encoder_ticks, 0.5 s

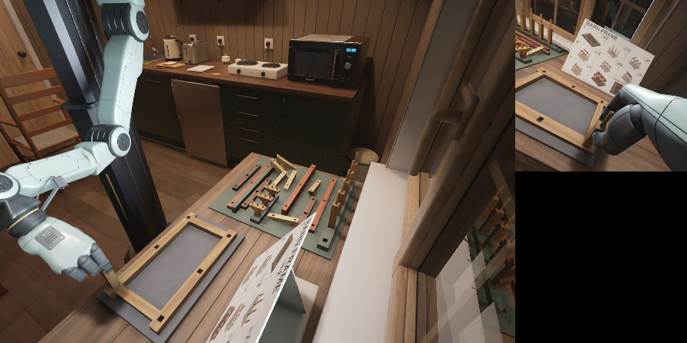R joints 97 35 71 39 -97 -55, 145 -612 76, 12 14 -98, 86 -51 3, 5, tips 20 39 148, 21 72 150, 8 54 76, -14 46 70. Torso joints 656. Base. Camera 533 -960 594, -1 82 -57, 100 1 -2
3155,2451,2861,2497,947,1423,5,20,39,148,21,72,150,8,54,76,-14,46,70,656,0,0,2048

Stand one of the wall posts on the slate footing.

3155,2451,2865,2498,945,1425,14,19,31,148,20,80,150,8,54,76,-14,46,72,656,0,0,2048
